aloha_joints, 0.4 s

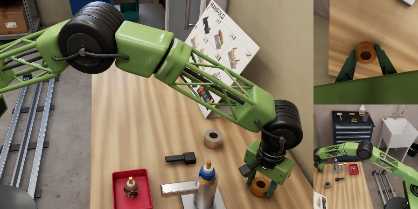R joints 4 61 57 0 62 -57, 1112 -76 887, 1 0 -100, -80 60 0, 49. Torso joints 621. Camera 908 -646 1616, -11 77 -63, 99 15 0
[0.072, 1.059, 0.991, 0.001, 1.087, -1.001, 0.47, 0.621]

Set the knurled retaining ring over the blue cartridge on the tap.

[0.073, 1.036, 0.976, 0.002, 1.124, -1.078, 0.38, 0.622]
